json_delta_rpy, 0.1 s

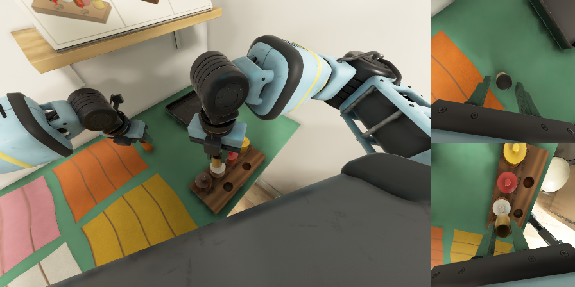R 380 -90 151, 0 0 -100, -58 -82 0, 29. L 578 127 67, 29 -12 -95, -37 -93 0, 49. Base. Head -19 54. Camera 197 -24 480, 55 -19 -81, -32 -95 0

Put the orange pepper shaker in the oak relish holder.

{"right": {"position": {"x": -14.4, "y": -6.5, "z": -3.1}, "grip": 0.21}, "left": {"position": {"x": 1.3, "y": -0.3, "z": -2.0}}}
